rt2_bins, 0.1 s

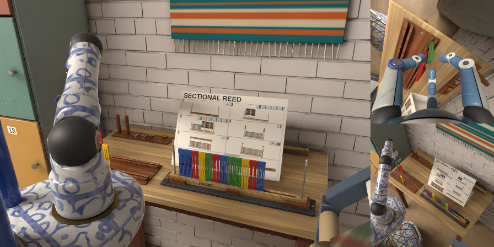R 368 511 139, -1 0 -100, 94 34 -1, 33, tips 0 -24 147, 21 12 147, -21 12 146. Base. Camera -251 -632 664, 67 63 -39, 67 -74 -3

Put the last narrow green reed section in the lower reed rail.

0 128 128 124 128 128 128 212 128 129 128 127 128 128 129 128 128 128 128 128
